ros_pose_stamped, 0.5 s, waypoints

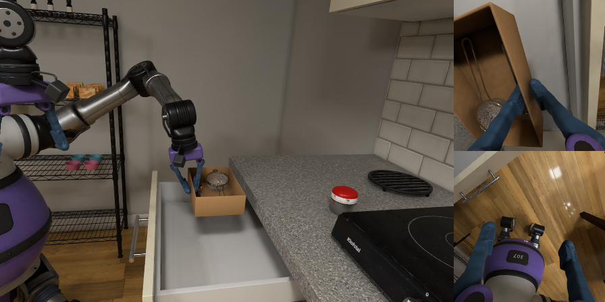R 445 11 1087, 0 0 -100, 0 -100 0, 100. L 531 362 913, 11 11 -99, -69 -71 -16, 2. Camera 1007 -222 1272, -51 80 -31, 83 55 6
right_pose: {position: {x: 0.4447, y: 0.0106, z: 1.0870}, orientation: {x: -1.000, y: 0.001, z: 0.000, w: 0.001}}
right_gripper: {position: 0.1000}
left_pose: {position: {x: 0.5306, y: 0.3618, z: 0.9132}, orientation: {x: -0.923, y: 0.376, z: -0.031, w: 0.072}}
left_gripper: {position: 0.0016}

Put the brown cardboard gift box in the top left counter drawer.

right_pose: {position: {x: 0.4444, y: 0.0105, z: 1.0873}, orientation: {x: -1.000, y: 0.001, z: 0.000, w: 0.001}}
left_pose: {position: {x: 0.5305, y: 0.3612, z: 0.8241}, orientation: {x: -0.923, y: 0.377, z: -0.031, w: 0.072}}
left_gripper: {position: 0.0004}
